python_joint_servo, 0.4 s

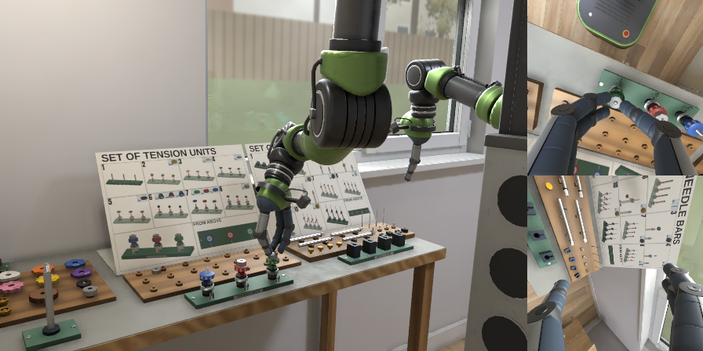R joints 5 -15 124 -5 -104 -5, 457 -267 256, 69 -8 -72, 72 4 69, 126, tips 0 -75 146, 12 74 147, -12 74 147. L joints -21 -3 85 -31 -109 -52, 388 159 84, 0 0 -100, -34 94 0, 12, tips 0 15 146, 12 -14 146, -12 -14 146. Torso joints 814. Base. Camera -420 669 423, 84 -50 -19, -51 -86 2
right.servo_j([0.090, -0.270, 2.161, -0.083, -1.817, -0.084])
right.gripper.move(0.126)
right.move_thumb(0.000, -0.075, 0.146)
right.move_index(0.012, 0.074, 0.147)
right.move_middle(-0.012, 0.074, 0.147)
left.servo_j([-0.371, -0.047, 1.487, -0.538, -1.894, -0.908])
left.gripper.move(0.012)
left.move_thumb(0.000, 0.015, 0.146)
left.move_index(0.012, -0.014, 0.146)
left.move_middle(-0.012, -0.014, 0.146)
torso.move(0.814)
base.move(0.000, 0.000, 0.000)

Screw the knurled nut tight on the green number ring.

left.servo_j([-0.376, -0.049, 1.487, -0.554, -1.873, -0.947])
left.gripper.move(0.002)
left.move_thumb(0.000, 0.009, 0.146)
left.move_index(0.012, -0.010, 0.146)
left.move_middle(-0.012, -0.010, 0.146)
